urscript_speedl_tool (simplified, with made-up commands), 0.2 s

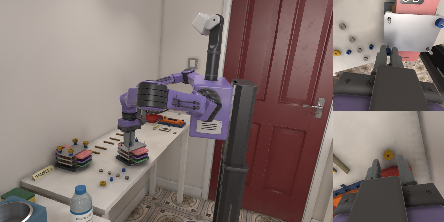R -149 512 1663, 0 100 0, -81 0 59, 40. L -147 459 1046, 0 100 0, 78 0 62, 13. Base. Camera 566, 2 27 96, 100 -6 0

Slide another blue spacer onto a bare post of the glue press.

right: speedl(in_tool([0.000, 0.000, 0.000, 0.00, 0.00, 0.00]), a=5)
right: rq_move(148)
left: speedl(in_tool([0.001, -0.001, 0.030, 0.00, 0.00, 0.00]), a=5)
left: rq_move(230)
set_base([0.000, 0.000, 0.00])
